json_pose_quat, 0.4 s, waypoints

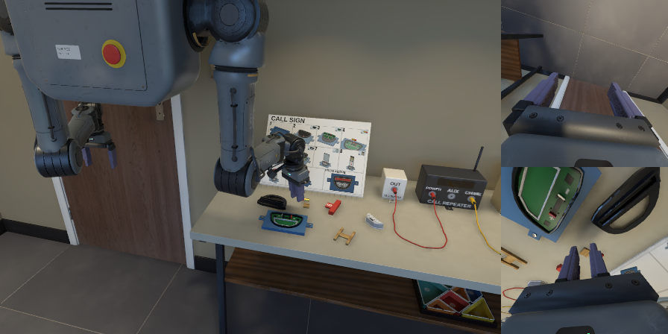R 415 -357 821, 15 -14 -98, 68 74 0, 22. L 339 391 893, 0 0 -100, -9 100 0, 94. Base. Camera -613 -436 1416, 88 22 -43, 25 -97 1
{"right": {"position": [0.415, -0.357, 0.821], "rotation": [0.094, 0.360, 0.927, -0.038], "gripper": 0.022}, "left": {"position": [0.339, 0.391, 0.893], "rotation": [0.002, -0.046, 0.999, 0.001], "gripper": 0.094}, "base": [0.000, 0.000, 0.000]}

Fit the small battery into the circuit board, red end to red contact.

{"right": {"position": [0.468, -0.378, 0.821], "rotation": [0.145, 0.586, 0.790, -0.110]}, "left": {"position": [0.340, 0.391, 0.893]}}
